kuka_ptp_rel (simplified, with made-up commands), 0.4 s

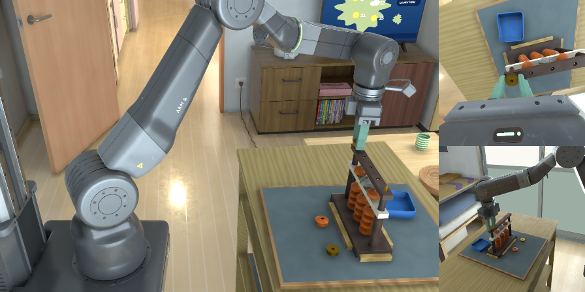R joints -29 47 57 0 75 -146, 634 239 1005, 0 0 -100, -10 -99 0, 28. Torso joints 458. Base. Camera 285 -685 1534, 1 86 -51, 100 -1 0

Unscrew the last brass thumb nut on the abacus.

PTP_REL {A1 -0.01, A2 0.02, A3 -0.05, A4 -0.02, A5 0.11, A6 -18.78}
GRIP(42.7)
